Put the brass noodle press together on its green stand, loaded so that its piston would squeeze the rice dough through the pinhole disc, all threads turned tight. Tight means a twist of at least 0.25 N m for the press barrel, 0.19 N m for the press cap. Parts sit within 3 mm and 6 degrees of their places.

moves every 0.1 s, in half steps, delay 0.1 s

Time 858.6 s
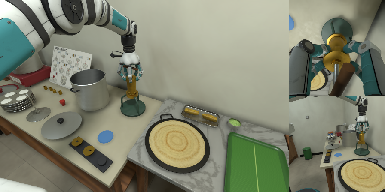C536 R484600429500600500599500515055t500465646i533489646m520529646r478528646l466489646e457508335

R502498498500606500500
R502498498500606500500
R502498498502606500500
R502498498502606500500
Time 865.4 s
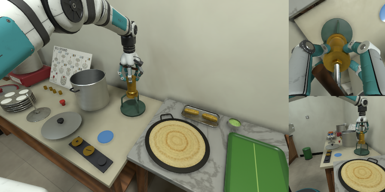C536 R484601429500600500413500549054t500465647i533489646m521528647r479529647l466490647e457508335

R502496498500608500500l514504494
R502496498500608500500
R501496496500608500500
R501496496500608500500
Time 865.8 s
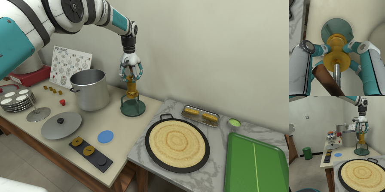C536 R484601429500600500465500593054t500465647i533489646m521528647r480529647l467489646e457508335

R502494498500610500500
R502494498500610500500
R499494496500608500500
R501494496500608500500
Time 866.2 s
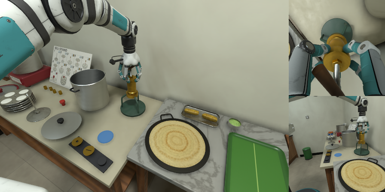C536 R484601429500600500551500586055t500465647i533489646m521528647r480529647l467490646e457508334

R502494498500608500500
R501494496500608500500
R501494496500608500500m489489494r508487494l514503495
R501494496500610500500
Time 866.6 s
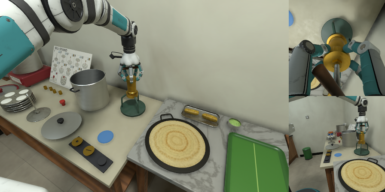C536 R484601429500600500597500523054t500465647i533489646m521528647r480529647l467489646e457507334

R501494496500610500500
R499494496500608500500
R499494496500608500500
R499494496500608500500
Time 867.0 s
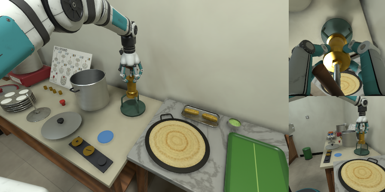C536 R484601429500600500589500455054t500465647i533489646m521528647r479529647l467489646e457507334

R501494496500608500500
R501494496500608500500
R499494496500610500500
R500494498500602500500
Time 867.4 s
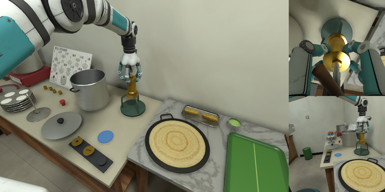C536 R484601429500600500520500402054t500465647i533489646m521528647r479528647l467489647e457508335

R500494498500564500500
R500494498502524500500l514505495
hold
R501494496500500500500
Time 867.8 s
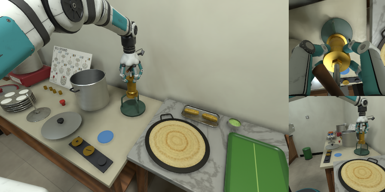C536 R484601429500600500492500400054t500465647i533489646m521528647r479529647l466489647e457507334

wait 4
R500492498t500505498i493502498m495494498r504494498l507503498
Rt500501500i499500500m500499500r501500500l501500500
R499494496500498500500t500499500i501500500m500501500r500501500l499500500
R499494496500496500500
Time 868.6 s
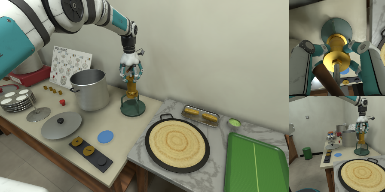C536 R484601429500600500492500400057t500464647i534489647m521529647r478530647l465489647e457508335

R500496498500490500500t500499499i501500499m500500499r499500499l499500499
R502498498500480500500m501501500r499501500
R501500496500446500500t500495500i504498500m503504500r497504500l496499500
R501498496500412500500t500494500i507497500m505506499r496506500l494498500
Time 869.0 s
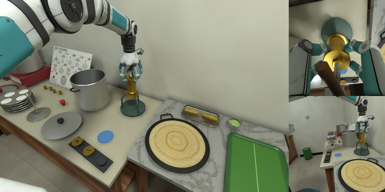C536 R484600429500600500504500400060t500462646i536489646m522531647r477530647l464488647e457508335

R500498498500396500500i506498500r497504500
R500498498500392500500i503499500m502503500
R501500496500392500500
R501498496500392502500
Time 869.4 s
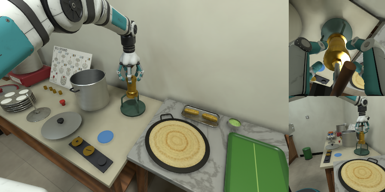C536 R484601429500600500565500424071t500457647i541486646m526536646r474535647l459487647e456508335

R502498498500392502500m500499500
R502498498500392500500
R502498498500392500500
R500496498500392500500
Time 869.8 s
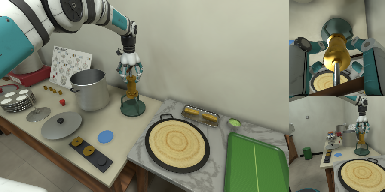C536 R484601429500600500600500503071t500457647i541486646m526536647r474535647l458486647e457508335

R500498498500392500500
R499498496500392500500
R501498496500392500500
R502498498500392500500
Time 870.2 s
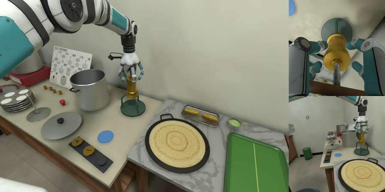C536 R484601429500600500567500574071t500457647i541486646m526535647r474535647l458486647e457507334

R502498498500392500500
R502498498500392500500
R502496498500392500500
R499498496500392500500
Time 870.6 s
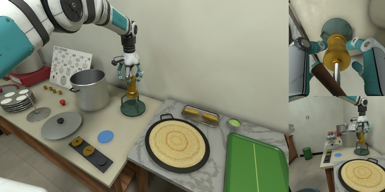C536 R484601429500600500504500600071t500457647i541486646m526535647r474535647l458486647e457508334

R499498496500392500500
R500498498500392500500
R502498498500392500500
R502498498500392500500
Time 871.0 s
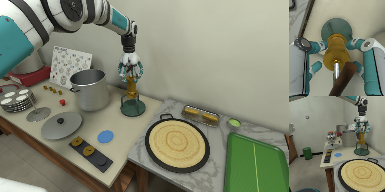C536 R484601429500600500424500566071t500457647i541486646m526535647r474535647l458486647e457508335

R502498498500394500500
R499498496500394500500
R499498496500392500500
R502496498500392500500
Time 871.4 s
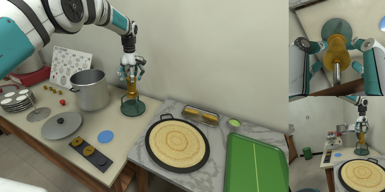C536 R484601429500600500400500493071t500457647i541486646m526535647r474535647l458486647e457508335

R502498498500392500500
R502498498500398500500
R499498496500436500500
hold
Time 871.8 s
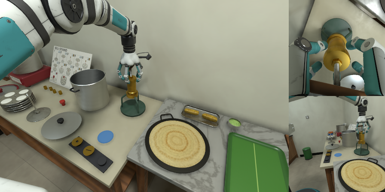C536 R484601429500600500432500427071t500457647i541486646m526535647r474535647l458486647e457508335

R502498498502496500500
R502498498
hold
hold
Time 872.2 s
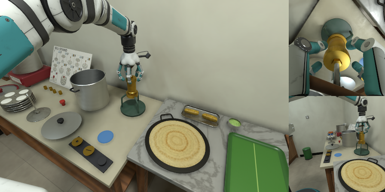C536 R484601429500600500435500424071t500457646i541486646m526535647r474535647l458486647e457507334

R500500498500502500500t500502500i499501500m498498500r502499500l502501500
R500502498500504500500t500505500i495502500m496496500r504496500l505502500
R502500498500508500500t500508500i492503500m495493500r506493500l508503500
R502498498500518500500t500510500i490503500m494492500r506491500l510503500
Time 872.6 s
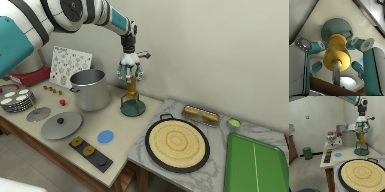C536 R484601429500600500434500425068t500458646i540487646m525534647r476534647l460487647e456508335

R502498498500552502500t500505500i496501500m497496500r503495500l505502500
R502498498500586502500t500501500m499499500r501498500l501500500
R502498498500604500500t500504498i494502498m496495498r504494497l506502498
R500498498500608500500t500508497i489504496m492490496r507489495l512503496
